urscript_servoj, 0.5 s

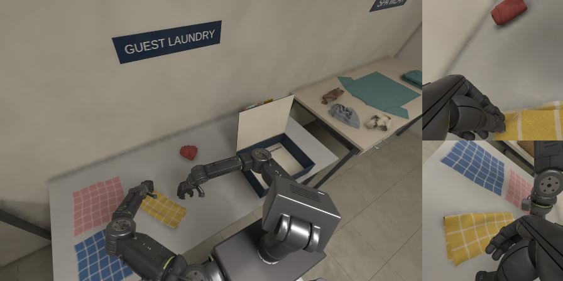R joints 73 15 -88 97 67 -63 13, 443 90 172, -6 -16 -98, 33 93 -17, 24, tips 13 21 105, 17 58 105, 4 57 105, -10 58 102, -23 59 91. L joints 78 37 -121 63 110 -15 -14, 626 246 39, 0 0 -100, -87 49 -1, 0, tips 13 -34 106, 18 -43 106, 2 -40 106, -10 -38 102, -23 -40 92. Torso joints 800. Base. Camera 51 213 1116, 54 -33 -77, -47 -88 5
servoj([1.2786, 0.2579, -1.5347, 1.6969, 1.1760, -1.1065, 0.2316]) # right
rq_move(180) # right
set_thumb([0.013, 0.021, 0.105]) # right
set_index([0.017, 0.058, 0.105]) # right
set_middle([0.004, 0.057, 0.105]) # right
set_ring([-0.010, 0.058, 0.102]) # right
set_little([-0.023, 0.059, 0.091]) # right
servoj([1.3637, 0.6510, -2.1051, 1.0962, 1.9281, -0.2620, -0.2493]) # left
rq_move(255) # left
set_thumb([0.013, -0.034, 0.106]) # left
set_index([0.018, -0.043, 0.106]) # left
set_middle([0.002, -0.040, 0.106]) # left
set_ring([-0.010, -0.038, 0.102]) # left
set_little([-0.023, -0.040, 0.092]) # left
set_torso([0.800])
set_base([0.000, 0.000, 0.0000])

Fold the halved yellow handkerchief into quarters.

set_thumb([0.013, 0.020, 0.104]) # right
set_ring([-0.010, 0.057, 0.102]) # right
servoj([1.3778, 0.6432, -2.1170, 1.1010, 1.9184, -0.2643, -0.2246]) # left
set_thumb([0.014, -0.053, 0.099]) # left
set_index([0.017, -0.036, 0.103]) # left
set_middle([0.003, -0.035, 0.103]) # left
set_base([0.000, 0.000, -0.0001])
